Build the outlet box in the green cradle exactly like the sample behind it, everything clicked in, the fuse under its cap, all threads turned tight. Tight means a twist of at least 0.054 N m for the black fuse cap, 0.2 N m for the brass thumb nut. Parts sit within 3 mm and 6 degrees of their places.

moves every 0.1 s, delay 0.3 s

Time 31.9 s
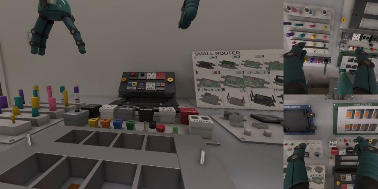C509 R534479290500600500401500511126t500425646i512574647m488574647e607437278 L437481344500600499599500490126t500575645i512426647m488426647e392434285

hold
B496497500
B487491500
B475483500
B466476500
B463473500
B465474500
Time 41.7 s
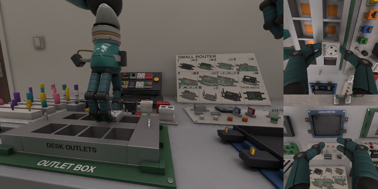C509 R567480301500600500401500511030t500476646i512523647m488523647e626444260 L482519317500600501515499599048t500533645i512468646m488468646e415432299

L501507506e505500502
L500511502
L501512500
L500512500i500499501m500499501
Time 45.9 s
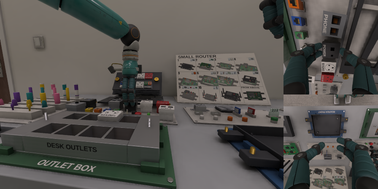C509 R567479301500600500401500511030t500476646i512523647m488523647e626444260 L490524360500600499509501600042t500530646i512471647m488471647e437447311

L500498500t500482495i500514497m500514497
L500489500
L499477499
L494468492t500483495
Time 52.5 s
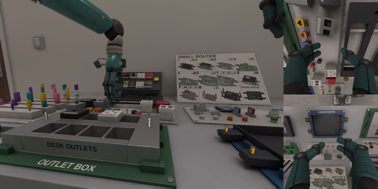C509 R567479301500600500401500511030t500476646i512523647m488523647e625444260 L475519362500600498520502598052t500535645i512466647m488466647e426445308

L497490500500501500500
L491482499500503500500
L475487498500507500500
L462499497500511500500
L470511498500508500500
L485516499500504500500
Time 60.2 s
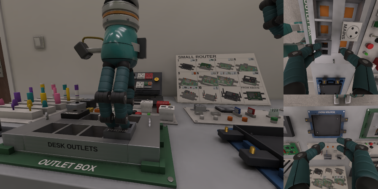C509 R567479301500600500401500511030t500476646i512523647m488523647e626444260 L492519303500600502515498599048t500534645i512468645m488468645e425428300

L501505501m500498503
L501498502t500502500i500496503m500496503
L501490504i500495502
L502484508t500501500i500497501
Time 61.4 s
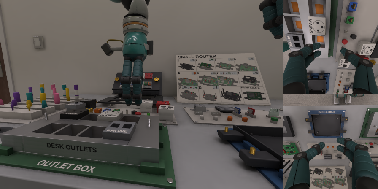C509 R567479301500600500401500511030t500476646i512523647m488523647e626444260 L498514329500600501513499599052t500535645i512466647m488466647e432433304

L511502546
L510505542500499500500
L506510527
L503515513
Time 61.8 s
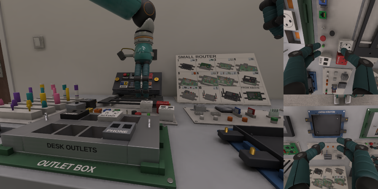C509 R567480301500600500401500511030t500476646i512523647m488523647e625444260 L503515350500600498512502599052t500535645i512466647m488466647e443441309

L501510505
L500504501
hold
hold
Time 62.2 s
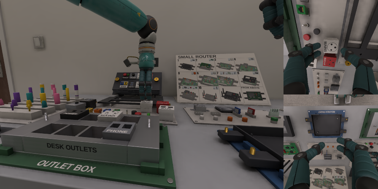C509 R567479301500600500401500511030t500476646i512523647m488523647e626444260 L505519357500600498511502599052t500535645i512466647m488466647e449447311

hold
L500506500
L500513499
L500513499
L500508500
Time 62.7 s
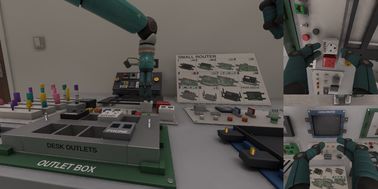C509 R567480301500600500401500511030t500476646i512523647m488523647e626444260 L505520358500600499511501599052t500535645i512466647m488466647e449447311

L500504500
hold
hold
Lt500496500i500504500m500504500
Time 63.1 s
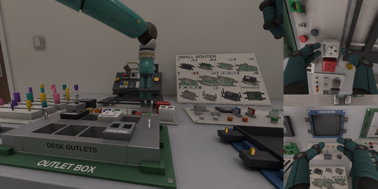C509 R567480301500600500401500511030t500476646i512523647m488523647e626444260 L505524357500600499511501599052t500535645i512466647m488466647e449449311

Lt500495500i500505500m500505500
Li500505500m500505500
Lt500495500i500505500m500505500
Lt500496499i500503499m500503499
Lt500490497i500507498m500507498
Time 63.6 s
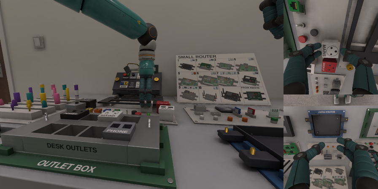C509 R567480301500600500401500511030t500476646i512523647m488523647e626444260 L505525357500600499511501599045t500531645i512470647m488469647e449449311

Lt500484495i500512497m500512497
Lt500483495i500513497m500513497
L500498500i500514497m500514497
L500488500
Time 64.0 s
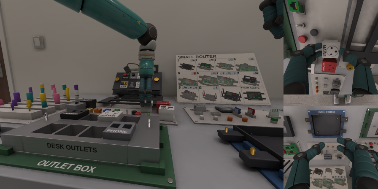C509 R567480301500600500401500511030t500476646i512523647m488523647e626444260 L505525357500600499511501599040t500529645i512471646m488471646e449449311

L500476498
L496468490m500513497
L491467480
L485479467500501500500
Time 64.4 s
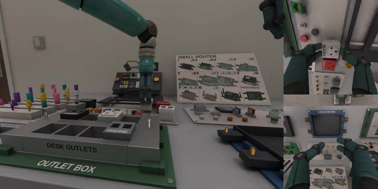C509 R567480301500600500401500511030t500476646i512523647m488523647e626444260 L505519357500600499511501599040t500529645i512472646m488472646e448447311

L481493458e465477489
L479499454e464480487
L480500453499501500500e467484487
L480501454e470487487
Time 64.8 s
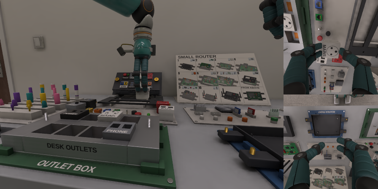C509 R567480301500600500401500511030t500476646i512523647m488523647e626444260 L499510344500600499512501599040t500529645i512472646m488472646e436436306

L479500454499501500500e471488486
L479500453e473489485
L480500454499501500500
L480501454
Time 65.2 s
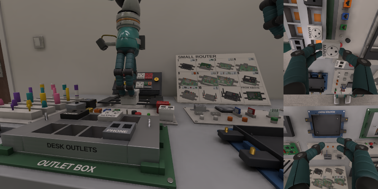C509 R567479301500600500401500511030t500476646i512523647m488523647e626444260 L491510326500600499513501599040t500529645i512472646m488472646e425431302

L481502458500501500500
L487509472
L495514487
L499511497
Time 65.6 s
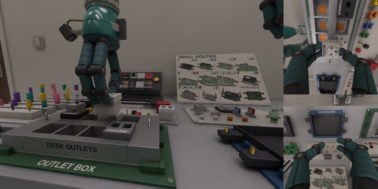C509 R567479301500600500401500511030t500476646i512523647m488523647e626444260 L481510303500600500514500599040t500529645i512472646m488472646e411426294

L500504500499500501500
hold
L500500500
hold
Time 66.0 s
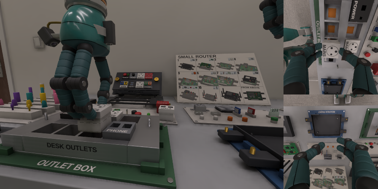C509 R567479301500600500401500511030t500476646i512523647m488523647e625444260 L480514300500600499515501599040t500529645i512472646m488472646e410428294

hold
L500504500499500499500
L500508500498500499500
L499511500
L500512500e503502503
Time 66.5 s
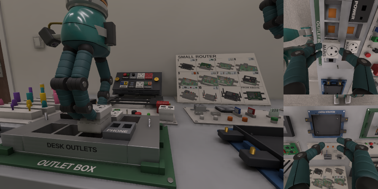C509 R567479301500600500401500511030t500476646i512523647m488523647e625444260 L480515300500600498515502599040t500529645i512472646m488472646e411428295

L500512500e504502503
L500510500t500487497i500510498m500510498e503502503
L500506500t500496499i500503499m500503499
L500502500t500501500i500499500m500499500
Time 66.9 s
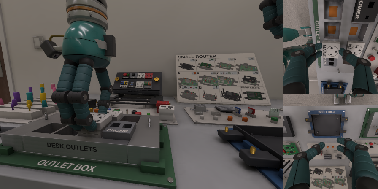C509 R567479301500600500401500511030t500476646i512523647m488523647e626444260 L480519300500600497515503599040t500529645i512472646m488472646e411429296

Lt500502500i500498500m500498500
L500500500t500503500i500497500m500497500
hold
hold
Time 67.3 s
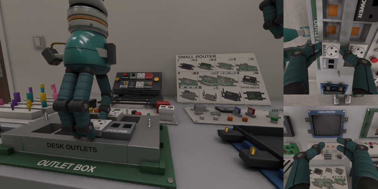C509 R567479301500600500401500511030t500476646i512523647m488523647e625444260 L480522300500600497515503599043t500531645i512470647m488470646e412430297

Lt500501500i500498500m500498500
L500499500
L500492500503500499500t500501500
L501485502506500499500
L502487509505500500500
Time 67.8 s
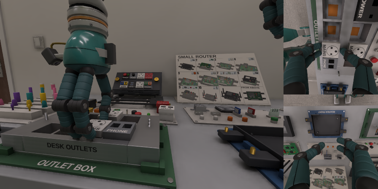C509 R567479301500600500401500511030t500476646i512523647m488523647e625444260 L480522300500600497515503599048t500533645i512468646m488468646e412430297

L502494515
L502502513
L501507507
L500511502
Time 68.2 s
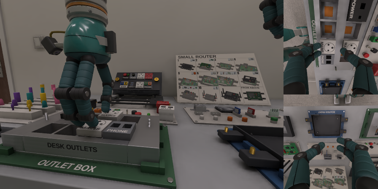C509 R567479301500600500401500511030t500476646i512523647m488523647e625444260 L480517303501600503515497599049t500534645i512467646m488467646e411428295

L500512500
L500511500
L500510501
L500510501i500498502m500498502
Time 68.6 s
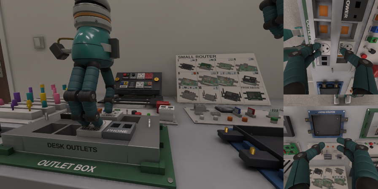C509 R567479301500600500401500511030t500476646i512523647m488523647e626444260 L481519305501600503515497599049t500534645i512468645m488468646e412430297

Li500498503
L500509501m500497503
L500504501i500497503
L501497502i500498502m500498502
L504490504
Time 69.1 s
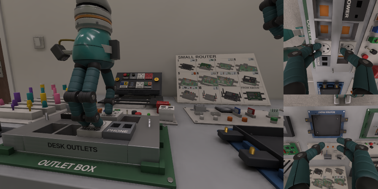C509 R567479301500600500401500511030t500476646i512523647m488523647e626444260 L481519305501600501515499599048t500534645i512469645m488469645e412430297

L509484507501501500500
L522488517500502500500i500501499m500501499e521494506
L535496529500503500500e536500514
L541500534499504500500e541506517
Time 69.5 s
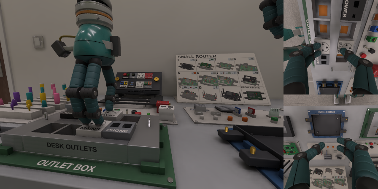C509 R567479301500600500401500511030t500476646i512523647m488523647e626444260 L481517306501600502515498599050t500534645i512467647m488467647e412429296

L541501533499504500500
L541500533499503500500
L541500533499503500500
L540501533499503500500
